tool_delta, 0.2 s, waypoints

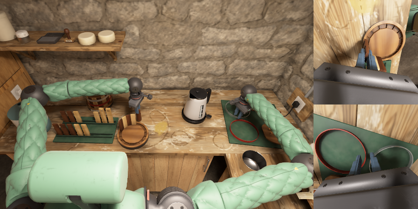R 555 889 804, 0 100 0, -36 0 93, 26. L -123 809 768, 0 100 0, -38 0 -92, 8. Base. Camera 1873, 0 70 71, 100 0 0

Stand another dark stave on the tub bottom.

R499499502500500500500 L501503519500500502492 B500500501
